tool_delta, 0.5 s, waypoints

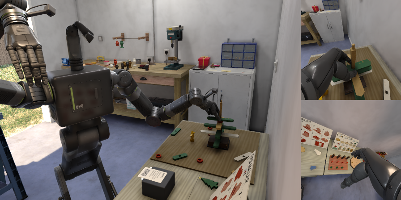R -310 136 615, 0 100 0, 60 0 -80, 96, tips 15 -12 123, 21 106 124, 4 106 125, -13 107 122, -28 104 102. L 379 560 1251, 52 83 -21, -38 0 -93, 13, tips 17 -26 124, 16 -63 126, 7 -45 63, -10 -43 56, -22 -42 51. Base. Camera 739, -1 33 94, 100 4 0

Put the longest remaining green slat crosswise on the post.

R500500500 L501500498500500500505t500503500i499497500m500500500r500500500l500500500
